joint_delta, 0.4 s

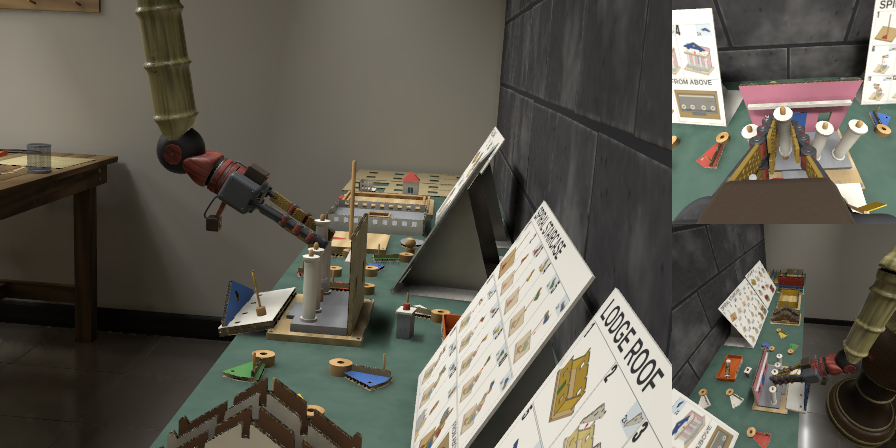R joints -19 42 17 110 43 -53 -8, 715 73 136, 82 -29 -49, -34 -94 0, 18. Torso joints 261. Camera 420 -1356 441, 22 96 -19, 98 -21 4

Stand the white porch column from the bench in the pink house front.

R500523509483492489512495
